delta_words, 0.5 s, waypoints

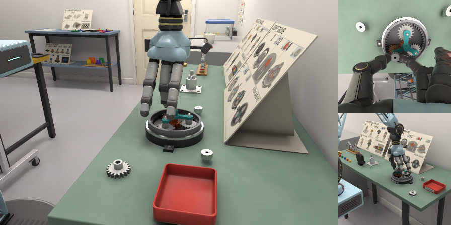R 2 226 615, -1 100 -1, -24 -1 -97, 19, tips 0 -21 175, 30 108 170, 0 21 178, -30 111 168. Camera 313, 0 40 92, 100 -1 0

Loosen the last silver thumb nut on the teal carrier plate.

R right 2 up 1 tipaway 1 ccw 47 close 15t500517493i500490505m500471487r500487507
